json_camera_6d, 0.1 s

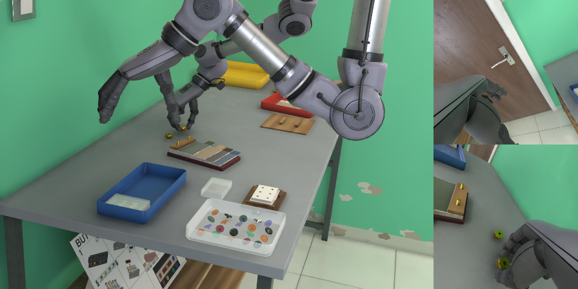R -108 -59 1847, -7 93 35, -90 10 -42, 17, tips 15 29 124, 22 62 125, 5 61 126, -11 40 61, -27 38 56. L -129 -51 990, -6 93 35, 100 6 3, 96, tips 15 12 123, 26 -105 124, 5 -106 125, -16 -106 122, -40 -102 103. Base. Camera 626, 6 -93 -35
{"right": {"position": [-0.108, -0.059, 1.847], "rotation": [0.430, 0.346, -0.834, -0.900, 0.098, -0.424], "gripper": 0.017, "thumb": [0.015, 0.029, 0.124], "index": [0.022, 0.062, 0.125], "middle": [0.005, 0.061, 0.126], "ring": [-0.011, 0.040, 0.061], "little": [-0.027, 0.038, 0.056]}, "left": {"position": [-0.129, -0.051, 0.990], "rotation": [-0.003, -0.353, 0.936, 0.998, 0.059, 0.026], "gripper": 0.096, "thumb": [0.015, 0.012, 0.123], "index": [0.026, -0.105, 0.124], "middle": [0.005, -0.106, 0.125], "ring": [-0.016, -0.106, 0.122], "little": [-0.040, -0.102, 0.103]}, "base": [0.000, 0.000, 0.000]}

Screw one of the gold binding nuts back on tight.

{"right": {"position": [-0.107, -0.081, 1.837], "rotation": [0.450, 0.340, -0.826, -0.891, 0.106, -0.442], "gripper": 0.003, "thumb": [0.016, 0.040, 0.121], "index": [0.022, 0.057, 0.124], "middle": [0.005, 0.055, 0.123], "ring": [-0.011, 0.040, 0.060], "little": [-0.027, 0.038, 0.054]}, "left": {"position": [-0.129, -0.051, 0.990], "rotation": [-0.004, -0.353, 0.936, 0.998, 0.060, 0.026], "gripper": 0.096, "thumb": [0.015, 0.012, 0.123], "index": [0.026, -0.105, 0.124], "middle": [0.005, -0.106, 0.125], "ring": [-0.016, -0.106, 0.122], "little": [-0.040, -0.102, 0.103]}, "base": [0.000, 0.000, 0.000]}
